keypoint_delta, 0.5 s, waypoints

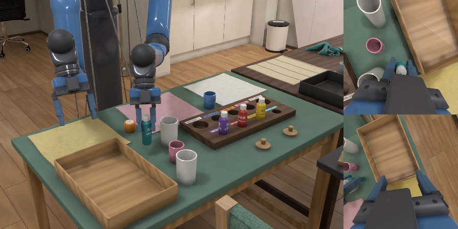R -272 526 1002, 21 88 -42, -90 0 -44, 82. L -82 596 1072, 4 91 -42, -100 0 -10, 31. Base. Camera 1458, 0 46 89, 100 1 0

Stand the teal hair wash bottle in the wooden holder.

R500500500 L518427514509499499497499500
